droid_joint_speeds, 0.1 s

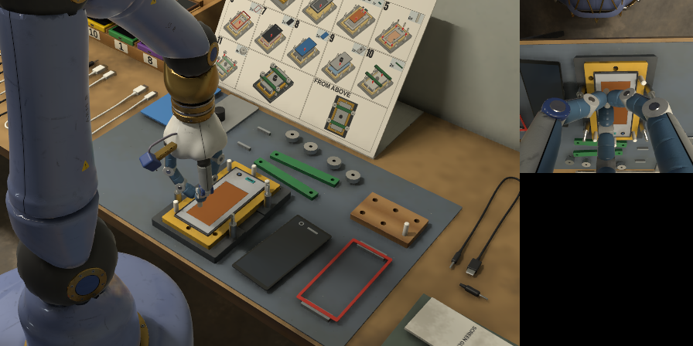R joints 16 0 29 137 -1 42 -46, 341 60 104, 1 -1 -100, 50 86 0, 2, tips 0 -8 146, 8 5 146, -9 5 146. Torso joints 474. Base. Camera -268 -530 865, 60 47 -65, 63 -78 2

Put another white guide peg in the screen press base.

[-0.15, 0.27, 0.08, 0.22, -0.25, -0.45, 0.44, 1.00, 0.000, 0.000, 0.000, 0.000, 0.000, 0.000, 0.000, 0.000, 0.000, 0.000, 0.000, 0.000, 0.00]
